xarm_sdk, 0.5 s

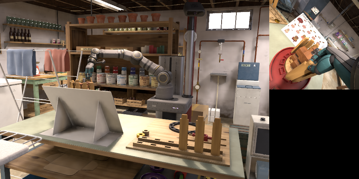R 364 -468 265, 14 2 -99, 99 9 14, 7, tips 13 28 104, 20 48 105, 5 49 105. Base. Camera 1741 411 461, -92 -36 -17, -36 93 1
arm.set_servo_cartesian([363.6, -467.8, 265.1, 171.8, -0.5, 95.5])
arm.set_gripper_position(78)
arm.move_thumb(12.7, 28.5, 104.3)
arm.move_index(20.2, 47.8, 105.2)
arm.move_middle(5.3, 49.0, 104.5)
base.move(0.0, 0.0, 0.0)

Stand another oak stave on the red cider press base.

arm.set_servo_cartesian([363.9, -467.3, 254.3, 171.8, -0.6, 95.4])
arm.set_gripper_position(0)
arm.move_thumb(13.2, 36.0, 102.3)
arm.move_index(18.7, 43.8, 103.7)
arm.move_middle(5.3, 46.5, 103.5)
